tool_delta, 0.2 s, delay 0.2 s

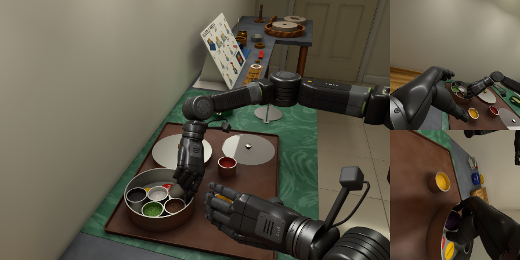R -39 617 664, -42 90 -6, 26 6 -96, 33, tips 14 14 125, 18 79 126, 6 44 68, -10 40 60, -21 40 54. L 84 416 422, -9 50 86, 97 24 -4, 96, tips 15 12 123, 21 -106 124, 4 -106 125, -13 -107 122, -28 -104 102. Camera 676, -1 54 84, 100 1 0

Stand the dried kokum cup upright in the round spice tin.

R499499496500500500486t502509499i498491499m500500496r500502496l500501497 L500500500500500500500
